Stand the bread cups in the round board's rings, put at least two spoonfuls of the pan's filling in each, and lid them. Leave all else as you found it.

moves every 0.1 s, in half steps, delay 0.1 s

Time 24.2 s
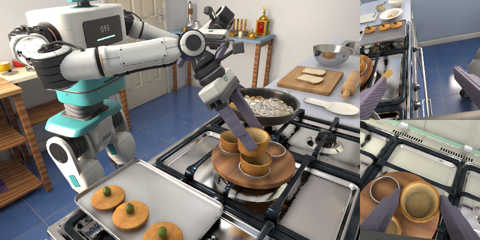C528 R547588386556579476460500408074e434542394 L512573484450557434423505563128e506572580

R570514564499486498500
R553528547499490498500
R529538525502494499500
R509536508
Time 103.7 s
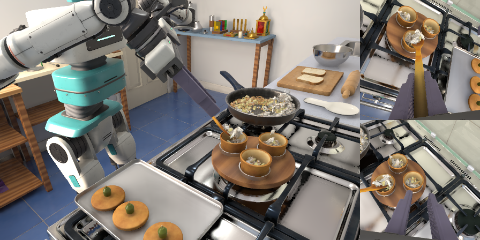C528 R517561374564577505508500400030e404538380 L503567427534579449479453414017e506537529

L501492483463454534500
L504492486462452535500
L505490490459450538500e500548503
L506490492460450536500e497554503
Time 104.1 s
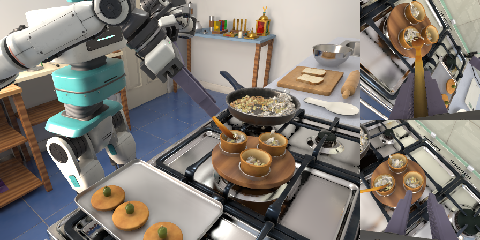C528 R517561374564577505508500400030e404538380 L503565424533573439523432430017e506544530

L508490494463456531500
L506492495474468522500
L503498497488484510500
hold
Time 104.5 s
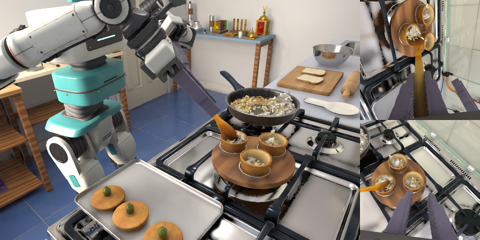C528 R517561374564577505508500400030e404538380 L505563422538563432558427464017e505554530

hold
hold
hold
hold
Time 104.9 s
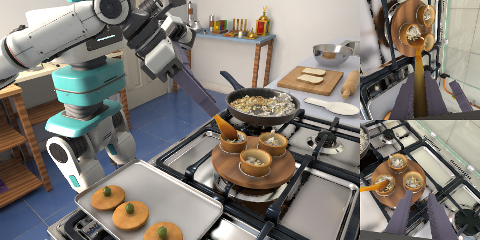C528 R517561374564577505508500400030e404538380 L505563422538563433558427464017e505554530

hold
hold
hold
hold
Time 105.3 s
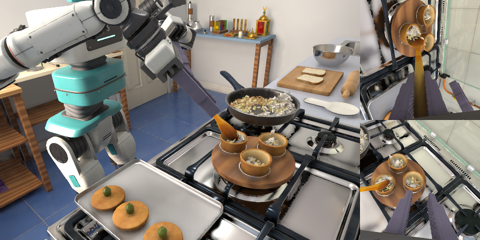C528 R517561374564577505508500400030e404538380 L505563422538563433558427464017e505554530

L494502502506508492500
L490504506513518481500
L486506512520528468500
L483508517525536458500
